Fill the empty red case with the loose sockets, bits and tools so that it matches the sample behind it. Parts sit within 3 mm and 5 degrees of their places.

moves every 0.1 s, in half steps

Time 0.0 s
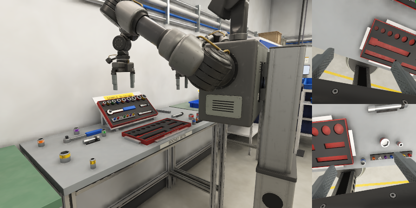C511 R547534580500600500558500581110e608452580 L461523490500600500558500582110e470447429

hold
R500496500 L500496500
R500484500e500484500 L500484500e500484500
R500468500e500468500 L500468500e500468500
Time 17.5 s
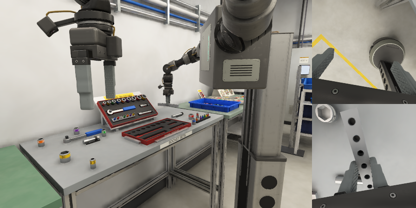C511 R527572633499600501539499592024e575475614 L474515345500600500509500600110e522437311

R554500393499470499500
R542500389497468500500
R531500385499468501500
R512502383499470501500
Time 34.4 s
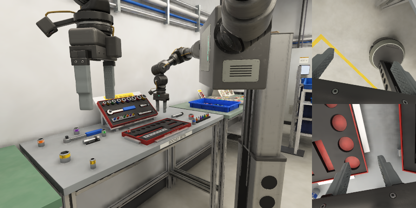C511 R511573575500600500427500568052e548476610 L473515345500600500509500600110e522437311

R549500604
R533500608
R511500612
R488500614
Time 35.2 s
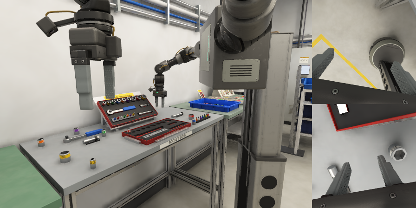C511 R507573619500600500427500569052e561474613 L473515345500600500509500600110e522437311

R437508591
R441518581
R461530555
R482534525
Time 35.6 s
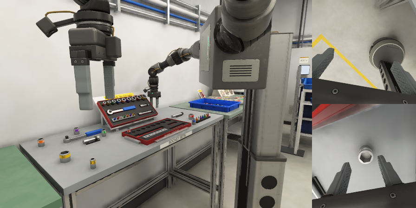C511 R497578634500600500427500569052e545477609 L473515345500600500509500600110e522437311

R495524507
hold
hold
hold
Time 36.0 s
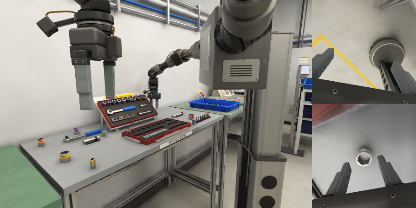C511 R497580634500600500427500569052e543479608 L474515345500600500509500600110e522437311

hold
hold
R500516500
R501534499
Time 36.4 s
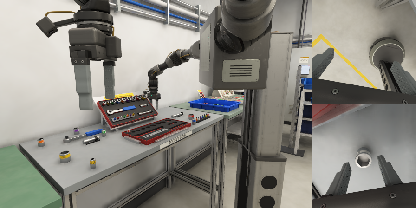C511 R497582634500600501428500569052e543479608 L473515345500600500509500600110e522437311

R501542499
R499538499499498501500
R500524500
R500508500500500500500
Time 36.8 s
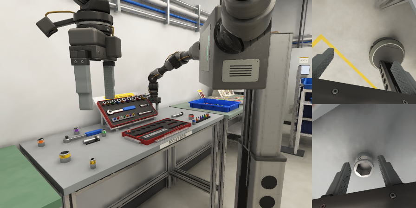C511 R497588634500600500427500568052e541484607 L473515345500600500509500600110e522437311

hold
R500498500500500500471
hold
hold
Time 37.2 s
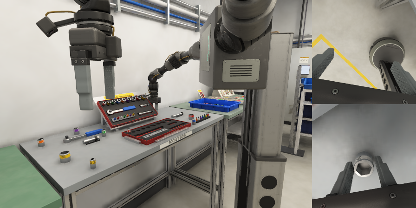C511 R497588634500600500427500568035e540484606 L473515345500600500509500600110e522437311

hold
hold
hold
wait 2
R500484500
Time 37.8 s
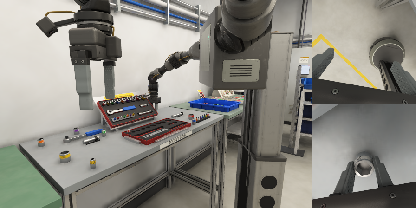C511 R497588634500600500427500568034e540484607 L473515345500600500509500600110e522437311

R500462497
R506432489
R517414477
R538428449
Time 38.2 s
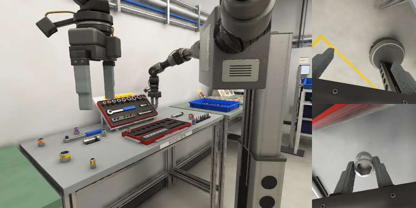C511 R499574631500600500427500569034e547477610 L473515345500600500509500600110e522437311

R556460425
R568484411
R568496405
R562500402
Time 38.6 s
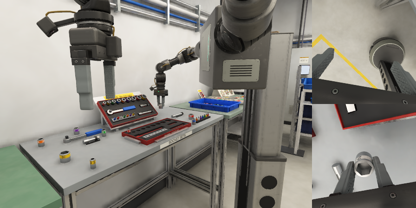C511 R512571612500600501427499568034e565475613 L474515345500600500509500600110e522437311

R556500398499498499500
R540500390
R522500385e482498501
R500500384e448496496
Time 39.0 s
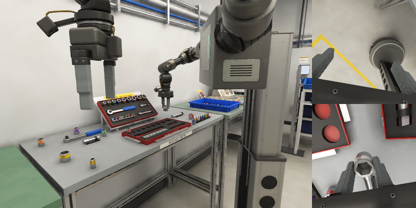C511 R519571590500600501427499568034e568475614 L474515345500600500509500600110e522437311

R481500384e421498491
R465500388e397500483
R455500392e384498474
R448500396e376498462
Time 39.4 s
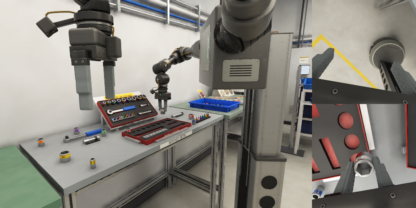C511 R511571567500600500427500568034e548474610 L473515345500600500509500600110e522437311

R451504399
R460520418500498500500
R472540439
R484548468
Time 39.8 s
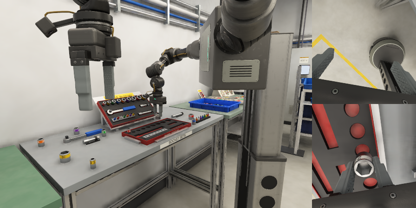C511 R503577552501600501426500567034e527477601 L473516345500600500509500600110e522437311

R495542488
R501524499
R501512501
hold
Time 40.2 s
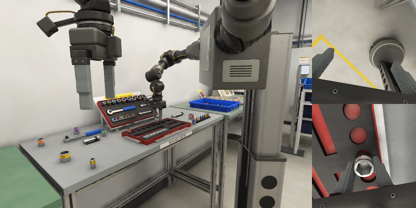C511 R503582551500600500426500567034e525482599 L473515346500600500509500600110e522437311

R500502500
hold
hold
hold
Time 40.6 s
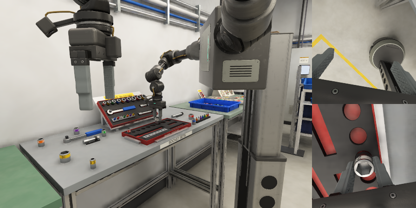C511 R503582551500600500426500567034e525482599 L473515345500600500509500600110e522437311

R503500500
R503504500
R501510499
R500514500
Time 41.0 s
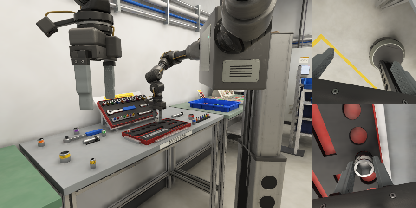C511 R503584551500600500426500567034e525483599 L473515345500600500509500600110e522437311

R500514500
R500514500499500501510
R500508500499500501508
R501502501500500500500
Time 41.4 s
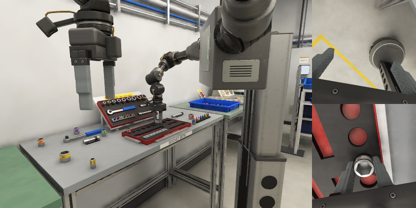C511 R503586551500600500426500567040e525484599 L473515345500600500509500600110e522437311

hold
R500498500
R500484500
R503466500
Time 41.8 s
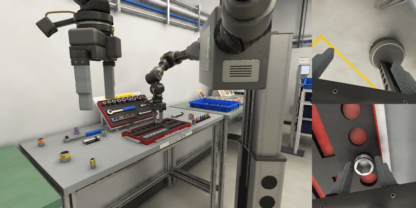C511 R503584552500600500426500567042e525484599 L473515345500600500509500600110e522437311

R518444511500502500500
R537432523500504500514e545454532
R562450541500508500500
R583480555500510500500
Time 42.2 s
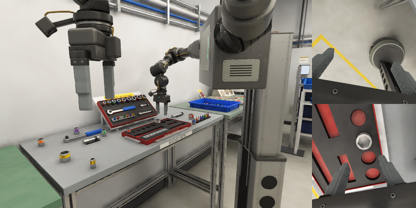C511 R512573557500600500429500570056e534476604 L473516345500600500509500600110e522437311

R596498564500510500500
R596500564500510500500
R596500564500512500500
R594500561501512499500
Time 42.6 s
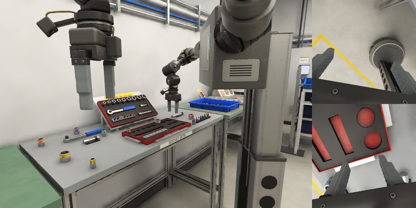C511 R532573571499600500435500576056e562476613 L473515346500600500509500600110e522437311

R595500559501512499500
R595500562500512500500
R596500564500512500500e659494479
R596502564500510500500e652494467
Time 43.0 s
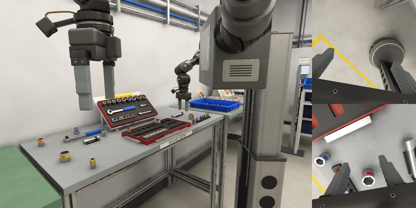C511 R552573583500600500441500581056e594475612 L473515345500600500509500600110e522437311

R588510558500510500500e628496462
R578520553501510499500e602500463
R554530535e558504477
R522532515500502500500
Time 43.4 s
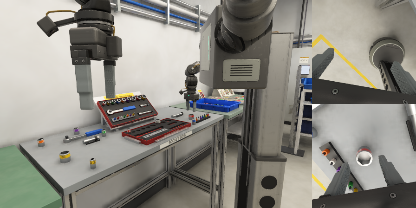C511 R566578592500600500445500584056e615475605 L474515345500600500509500600110e522437311

R505522506
hold
hold
hold
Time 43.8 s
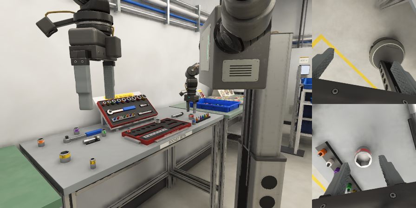C511 R566580593500600500445500584056e615475605 L473515345500600500509500600110e522437311

hold
hold
R499518499
R499534499500502500500
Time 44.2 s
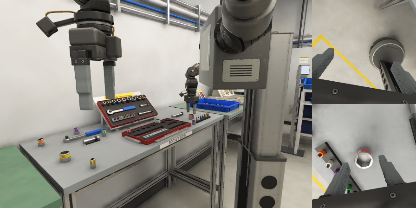C511 R566582592500600500445500584056e614475605 L473515345500600500509500600110e522437311

R501540499
R501536499
R501524499
hold
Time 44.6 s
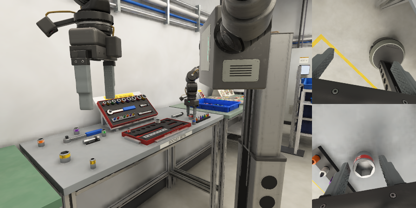C511 R566588592500600500446500584056e610477607 L473515345500600500509500600110e522437311

hold
R499498499500500500470
hold
hold
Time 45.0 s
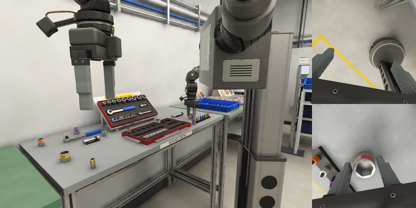C511 R566588592500600500446500584041e610477607 L473515345500600500509500600110e522437311

hold
hold
hold
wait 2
R500486500
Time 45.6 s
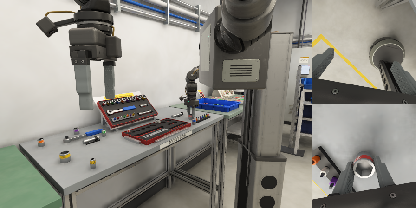C511 R566588592500600500446500584037e610477607 L473515345500600500509500600110e522437311

R500466500
R494438497
R484418488500498500500
R455430471500494500500
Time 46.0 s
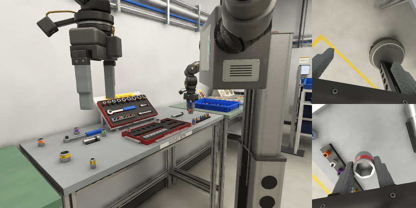C511 R564575591499600500445500584037e614473606 L474515345500600500509500600110e522437311

R428456457500490500500
R406482448499486499500
R402494446499486499500
R403500445500488500500
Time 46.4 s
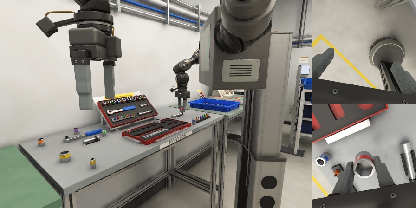C511 R545571580500600500438500578037e592474612 L473515346500600500509500600110e522437311

R406498442500488500500
R408498441500488500500
R403498442500488500500e355506489
R406500445500486500500e365500480
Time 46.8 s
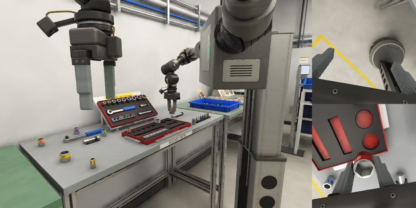C511 R526571569500600500431500573037e562477613 L474515345500600500509500600110e522437311

R409504448500486500500
R428524457500490500500
R452542471499494501500
R477544486
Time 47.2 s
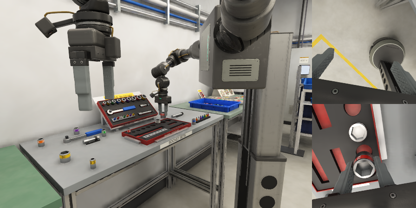C511 R512577561501600500427501568037e541479607 L473516345500600500509500600110e522437311

R494536497
R503524500
R503512500
R500504500
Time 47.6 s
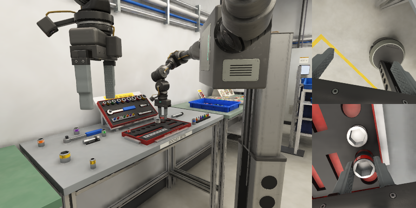C511 R512582561500600499427500568037e539482606 L473515345500600500509500600110e522437311

hold
hold
hold
R501502501
R500506500
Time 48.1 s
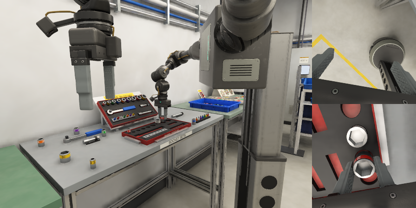C511 R512582561500600499427500568037e539482606 L473515345500600500509500600110e522437311

R500510500
R501514499
R501514499
R500512500503498500510
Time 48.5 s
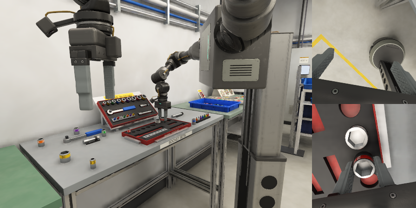C511 R512585561500600499427500568037e539484606 L473515345500600500509500600110e522437311

R500508500503498500508
R500504500500500500500
R500500500
R500496500
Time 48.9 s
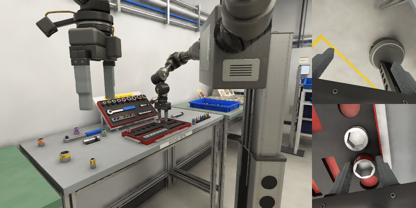C511 R512586561500600500426500568045e538485605 L473515345500600500509500600110e522437311

R500484500
R500468500
R496440501e505462509
R487414504
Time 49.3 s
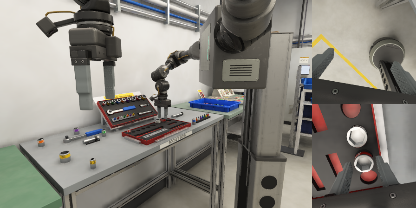C511 R511580561500600500426500568045e539481606 L473515345500600500509500600110e522437311

R471404510
R458404514
R451410518e490440495 Le500498500
R451418518e488436492
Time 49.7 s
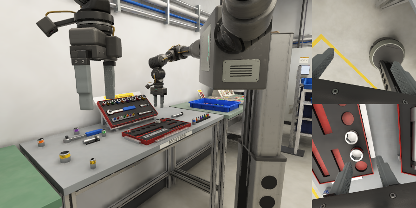C511 R504560563500600500426500568045e539470607 L474515345500600500509500600110e522437311

R460436515e488444492
R476458509e490464492
R487478504
hold
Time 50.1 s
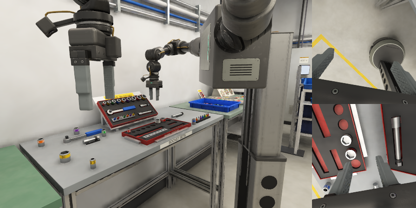C511 R498550565500600500427500568045e538462606 L473516345500600500509500600110e522437311

hold
hold
hold
B496500499
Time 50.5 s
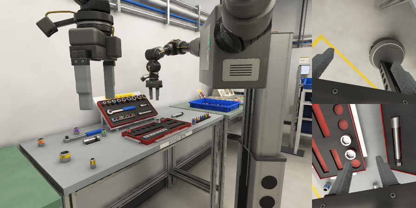C511 R498550565500600500427500568045e538461606 L473515345500600500509500600110e522437311

B484500496
B469500491
B457501487
B450501485
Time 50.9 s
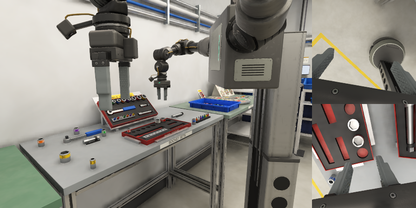C511 R516550567500600500429500570045e553461606 L484516347501600500512500599110e531437311

B449501487
B456500489
B468500492
B484500495
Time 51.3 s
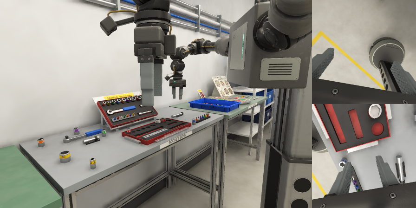C511 R538550566499600500431499572045e578462605 L500515348500600500515500599110e545437311

B496500504
B501500518
B501500527
R501498496 L504500496 B500500523
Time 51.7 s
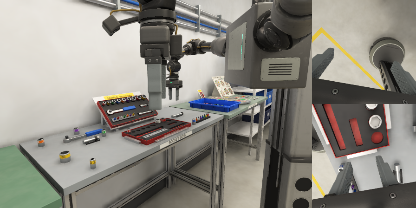C511 R530551562500600500427500568045e572461603 L504516343500600500510500600110e552437308

R507496496
L504498499
R500502506
hold
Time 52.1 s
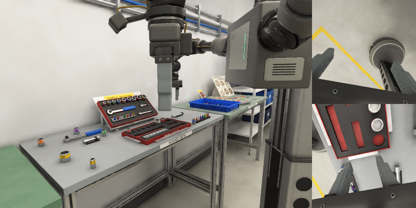C511 R530550561500600500426500568045e569462602 L506515341500600500509500600110e555437307

L497500503
hold
hold
hold
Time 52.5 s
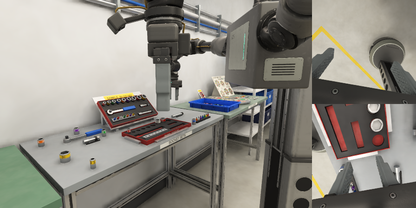C511 R530550561500600500426500568045e569462602 L506515341500600500509500600110e554437307

hold
hold
R504508516500500500489
R508514533
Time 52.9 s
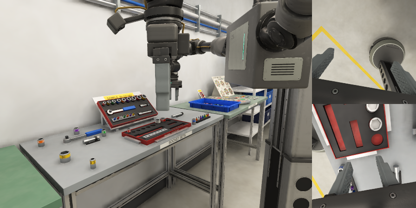C511 R530551563500600500426500568039e570462602 L505515341500600500509500600110e554437307

R518524562
R523534587
R526542603
R525544607
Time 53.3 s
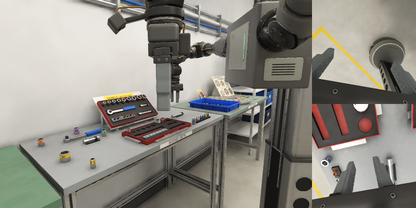C511 R535558581500600500426500568034e582467607 L506515341500600500509500600110e555437307

R526542606
R526542603
R525540602
R525544604
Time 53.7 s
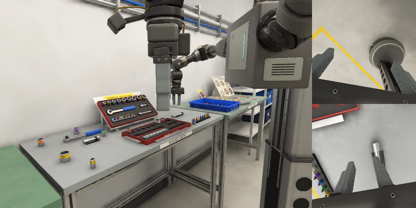C511 R540567603500600500426500568034e593471609 L506515341500600500509500600110e555437307

R524550597
R520554584
R513550553
R505542523
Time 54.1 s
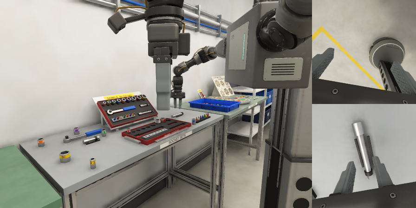C511 R544578617500600500426500568034e594474609 L506515341500600500509500600110e555437307

R500524503
hold
hold
hold
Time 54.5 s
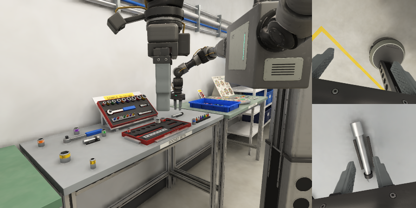C511 R544580617500600500426500568034e593475609 L506515341500600500509500600110e554437307

hold
R500510500
R499522499
R499536499
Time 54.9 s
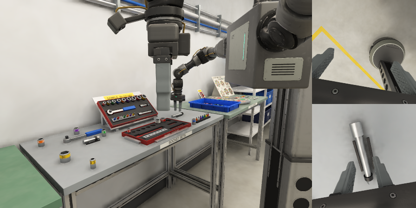C511 R544583617500600500426500568034e592476609 L506515341500600500509500600110e554437307

R501544499
R501542499
R501530499
R500516500
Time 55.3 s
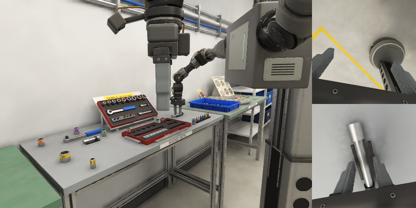C511 R544591617500600500426500568034e589479608 L505515341500600500509500600110e554437307

hold
hold
R501498499500500500473
hold
hold
